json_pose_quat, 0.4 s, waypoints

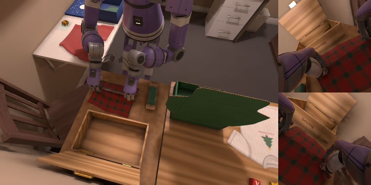R 389 -138 826, 1 0 -100, 100 2 1, 0, tips 18 40 123, 21 57 125, 3 48 126, -12 47 122. L 386 38 826, 0 0 -100, -100 -2 0, 0, tips 16 -49 121, 21 -62 125, 4 -61 124, -12 -58 122. Base. Camera 733 158 1527, -47 -8 -88, -24 97 3
{"right": {"position": [0.389, -0.138, 0.826], "rotation": [0.003, 0.700, 0.715, 0.002], "gripper": 0.000, "thumb": [0.018, 0.040, 0.123], "index": [0.021, 0.057, 0.125], "middle": [0.003, 0.048, 0.126], "ring": [-0.012, 0.047, 0.122]}, "left": {"position": [0.386, 0.038, 0.826], "rotation": [0.002, -0.714, 0.701, 0.000], "gripper": 0.000, "thumb": [0.016, -0.049, 0.121], "index": [0.021, -0.062, 0.125], "middle": [0.004, -0.061, 0.124], "ring": [-0.012, -0.058, 0.122]}, "base": [0.000, 0.000, 0.000]}

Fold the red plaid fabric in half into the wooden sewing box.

{"right": {"position": [0.389, -0.138, 0.825], "thumb": [0.017, 0.051, 0.119], "index": [0.021, 0.051, 0.123], "middle": [0.004, 0.042, 0.123]}, "left": {"position": [0.386, 0.037, 0.826], "thumb": [0.016, -0.056, 0.118], "index": [0.021, -0.055, 0.123], "middle": [0.004, -0.060, 0.124]}}
